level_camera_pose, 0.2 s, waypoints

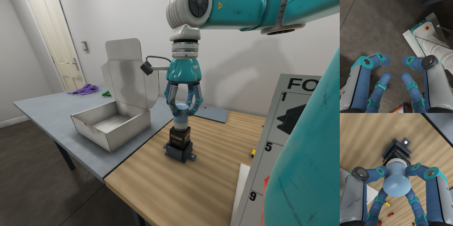R 33 129 288, -1 100 0, 61 1 79, 41, tips 0 -27 124, 28 0 123, 0 28 123, -26 0 124. L -386 33 5, 0 100 -1, 57 0 82, 30, tips 0 21 123, 21 0 123, 0 -22 123, -21 0 123. Base. Head -46 26. Camera 291, 0 44 90, 100 0 0
R508532322499600500561501579041t500500500i500500500m500500500r500500500 L404508251500600499557500582030t500500500i500500500m500500500r500500500 B500500500 E500500

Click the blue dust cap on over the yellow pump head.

R508528322499600500561501579053t500492500i508500500m500508500r492500500 Lt500499500
